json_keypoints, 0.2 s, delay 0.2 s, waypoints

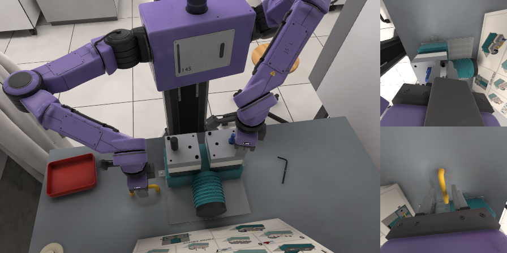R 428 -291 60, 0 0 -100, -99 17 0, 39. L 452 0 170, 0 0 -100, 89 -45 0, 19. Base. Camera 770 -243 807, -56 17 -81, 30 95 -1
{"right": {"points": [427.2, -290.8, 179.5, 456.9, -295.9, 59.6, 398.3, -286.0, 59.4]}, "left": {"points": [451.6, 0.7, 290.1, 469.2, -8.3, 170.2, 434.8, 9.1, 170.0]}, "base": [0.0, 0.0, 0.000]}

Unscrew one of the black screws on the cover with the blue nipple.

{"right": {"points": [427.9, -291.9, 179.6, 457.3, -296.4, 59.6, 398.8, -286.2, 59.6]}, "left": {"points": [451.4, 0.8, 290.3, 457.8, -17.8, 170.4, 445.4, 18.7, 170.2]}}
